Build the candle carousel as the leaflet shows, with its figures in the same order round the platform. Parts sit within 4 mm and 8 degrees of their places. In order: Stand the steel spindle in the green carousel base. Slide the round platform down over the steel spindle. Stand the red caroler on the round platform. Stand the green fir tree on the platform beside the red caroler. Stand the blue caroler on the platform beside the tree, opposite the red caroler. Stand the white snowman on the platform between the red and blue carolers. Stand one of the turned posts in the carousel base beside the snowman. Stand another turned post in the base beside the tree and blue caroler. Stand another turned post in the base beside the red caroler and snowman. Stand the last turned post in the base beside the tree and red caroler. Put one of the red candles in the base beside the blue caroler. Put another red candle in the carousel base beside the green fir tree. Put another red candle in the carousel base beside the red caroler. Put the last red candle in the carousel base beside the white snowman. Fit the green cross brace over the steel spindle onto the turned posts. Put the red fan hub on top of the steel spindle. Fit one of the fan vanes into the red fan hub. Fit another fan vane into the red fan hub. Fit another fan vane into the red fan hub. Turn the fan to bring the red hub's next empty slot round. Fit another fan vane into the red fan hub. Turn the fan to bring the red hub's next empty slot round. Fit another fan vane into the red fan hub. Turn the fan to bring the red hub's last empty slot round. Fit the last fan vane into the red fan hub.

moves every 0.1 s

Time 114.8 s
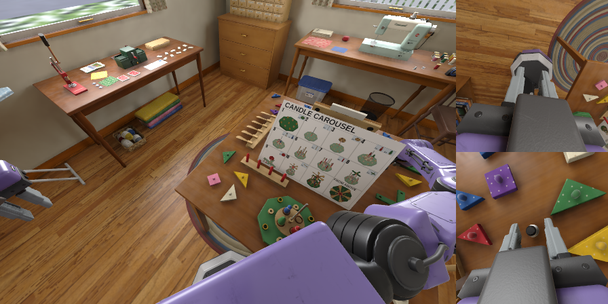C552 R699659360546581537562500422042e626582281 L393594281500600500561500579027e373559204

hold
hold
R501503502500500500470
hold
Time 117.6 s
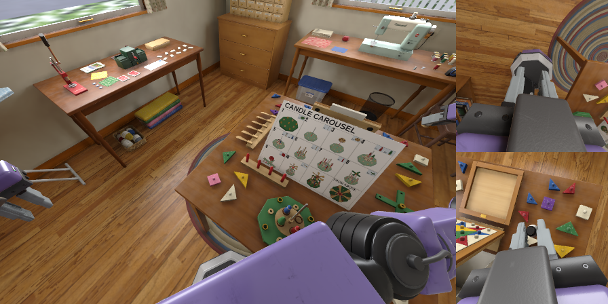C552 R690600362513581557598500479020e629579271 L393594281500600500561500579027e372559204

R436465498500474500500e501510482
R429473497499475500500e501511480
R425480496499475500500
R422486496499475501500
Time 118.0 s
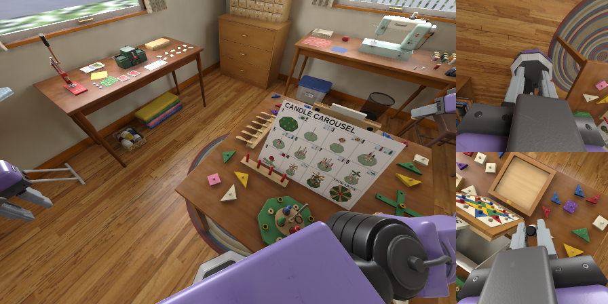C552 R666589360497581559600498508020e629581266 L393594281500600500561500579027e373559204

R421490495499474501500
R419494495499474501500
R419498495499474501500
R419501495499475501500
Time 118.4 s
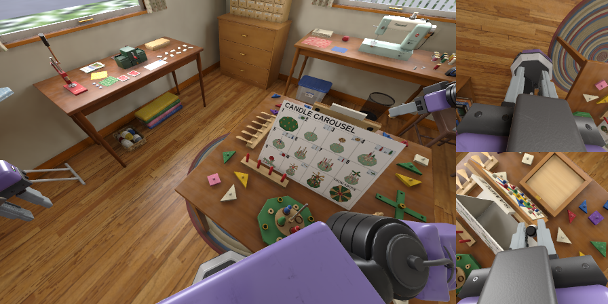C552 R642586359481581556594498534020e629583261 L393594281500600500561500579027e373559204

R419504495499476501500e499507490
R419506494499476501500e498509493
R420508494499477502500
R420510494499477502500
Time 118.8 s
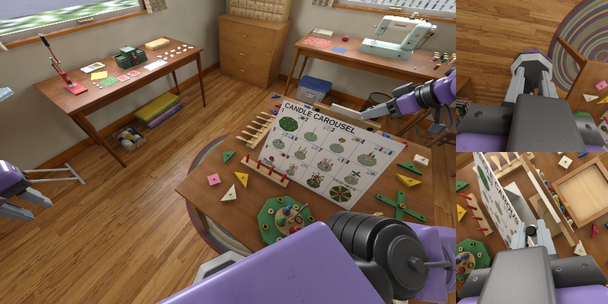C552 R618588357469581549583498556020e629585259 L393594281500600500561500579027e373559204

R420512494499478501500
R420513494499478501500
R420514493500477501500
R421515493500476501500
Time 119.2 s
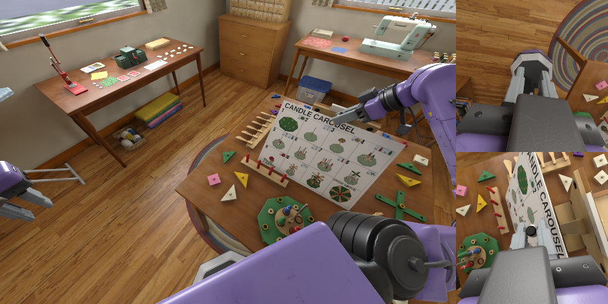C552 R593591355458581540567498574020e629585261 L393594281500600500561500579027e373559204

R421515493500476501500
R422515493499476501500
R423515492499477501500
R424515492499477501500
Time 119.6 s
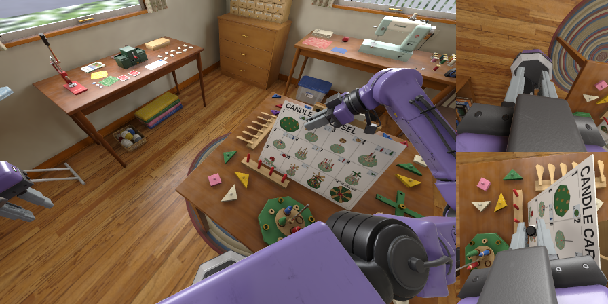C552 R570595352449582528547498588020e631583266 L394594281500600500561500579027e374559204

R425515491499477501500
R426515491500476501500
R427515491500477502500
R428516491500477502500
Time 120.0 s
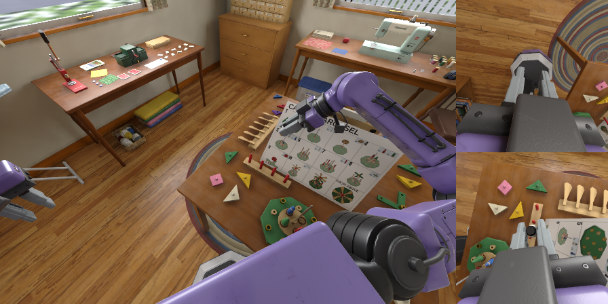C552 R552598349445582517527498596020e633578276 L397595280501600500561500579027e378558203

R430516491499477502500
R430515491499477501500
R429515491499477501500
R433514492500480500500
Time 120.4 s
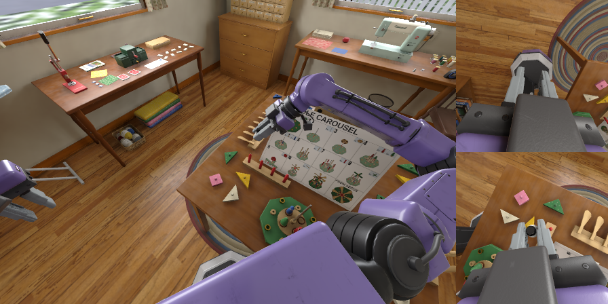C552 R527602347442581500499499600020e626571292 L397594280500600500561500579027e377558204

R441512493500483501500
R457509495500487501500
R472507496500491501500
R485505497
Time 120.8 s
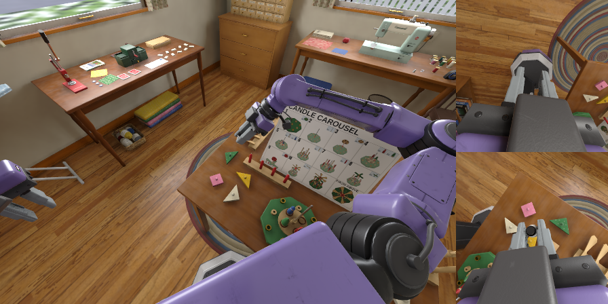C552 R514605345442581492485499599020e619565303 L398594280500600500561500579027e378558204

hold
R497502500
hold
hold
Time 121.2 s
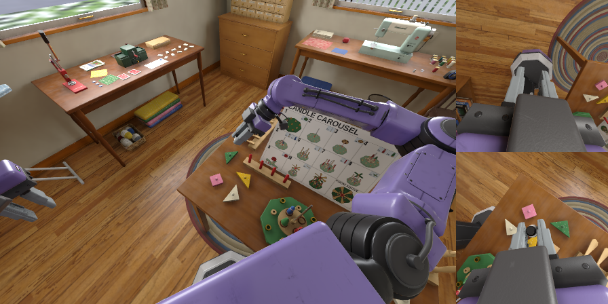C552 R512605344442581491484499599020e618564305 L398594280500600500561500579027e378558204

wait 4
R502501501
hold
hold
hold
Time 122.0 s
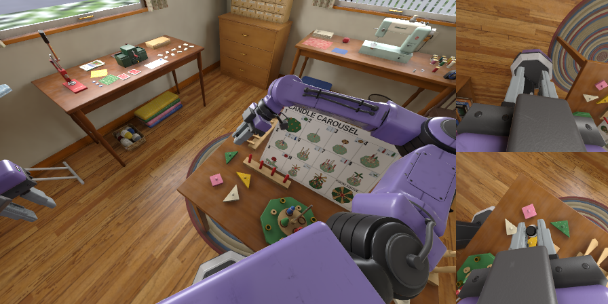C552 R513605344442581491484499599020e618564305 L398594280500600500561500579027e378558204

hold
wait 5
B500500497
B500500487
B500500472
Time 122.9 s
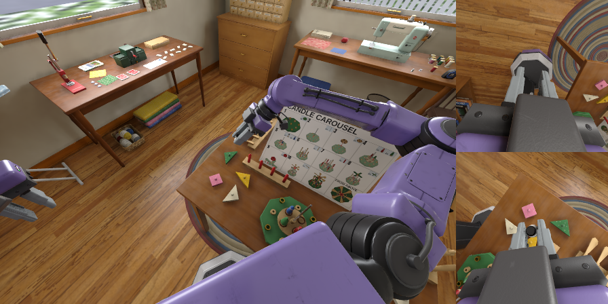C552 R513605344442581491484499599020e618564305 L398594280500600500561500579027e378558204

R503501501 B500500457
L503500503 B500500445
B500500435
B500500429
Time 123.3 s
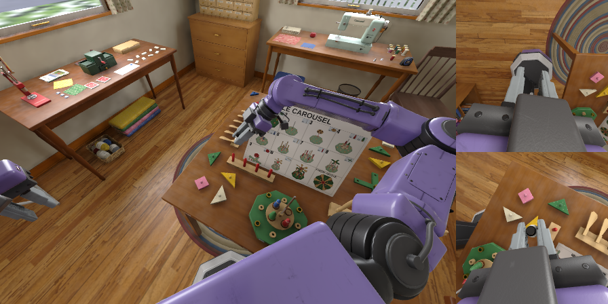C552 R513605344442581491484499599020e618564304 L398594280500600500561500579027e378558204

R502501501 L502501502 B500500426
B500500426
B500500428
B500500434
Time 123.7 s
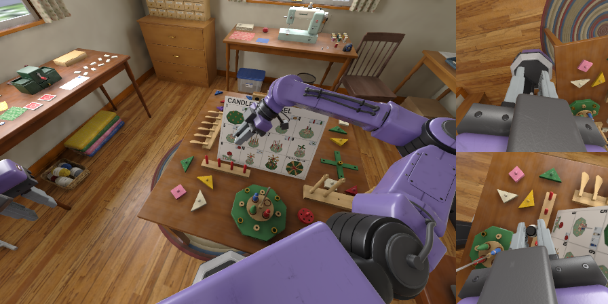C552 R513605344442581491484499599020e618564304 L398594281500600500561500579027e378558204

B500500444
B501500456
R497500498 L497501498 B501500470
R493499497 B501500485
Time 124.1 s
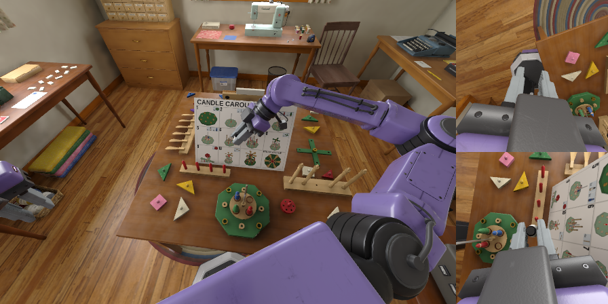C552 R510605343441580491484499599020e613563303 L395593279499600500561501579027e372558202

R491499497 L491503496 B496500496
B484500500
B468500500
B454500500
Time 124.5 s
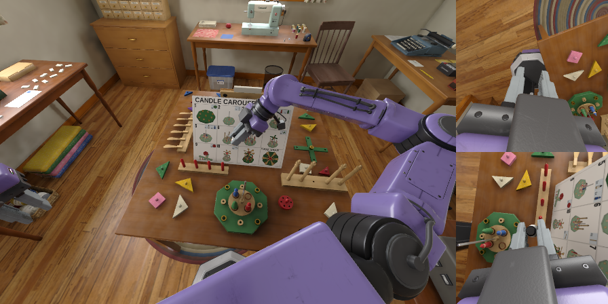C552 R509605342442581491484500599020e614562303 L394595278501600499561500579027e375559198

B445500501
B443500501
B446500501
B455500501
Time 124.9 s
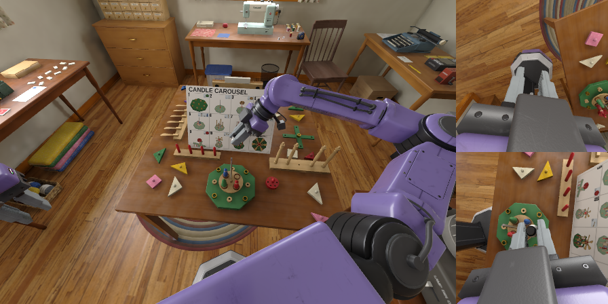C552 R509605343442581492484499599020e613563303 L394594279500600500561500579027e374559198

B467500500
R500501503 B483500500
hold
hold
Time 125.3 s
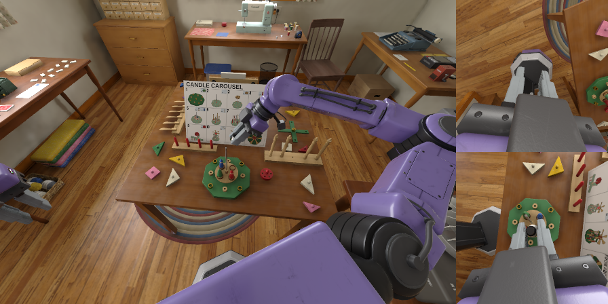C552 R509604343442581492484498599020e612563305 L394594279500600500561500579027e373559201

hold
hold
hold
R501504498
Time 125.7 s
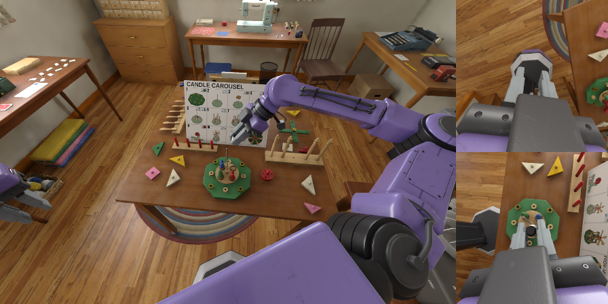C552 R509605343442581491484499599020e612563305 L394594279500600500561500579027e373559200

R501511500
R501524500
R502535499
R503547498500501500500
